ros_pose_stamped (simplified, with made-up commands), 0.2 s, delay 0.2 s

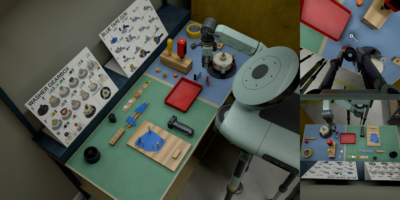R 504 -295 154, 0 1 -100, 50 -87 -1, 34. Base. Camera 39 728 1343, 40 -45 -80, -82 -56 -10
pose: {position: {x: 0.5035, y: -0.2949, z: 0.1544}, orientation: {x: -0.966, y: -0.257, z: 0.001, w: 0.004}}
gripper: {position: 0.0342}
base: {forward: 0.0000, left: 0.0000, turn_left: 0.000}

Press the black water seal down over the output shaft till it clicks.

pose: {position: {x: 0.4738, y: -0.3979, z: 0.1758}, orientation: {x: -0.966, y: -0.257, z: 0.002, w: 0.000}}
gripper: {position: 0.0338}
base: {forward: 0.0000, left: -0.0002, turn_left: 0.000}
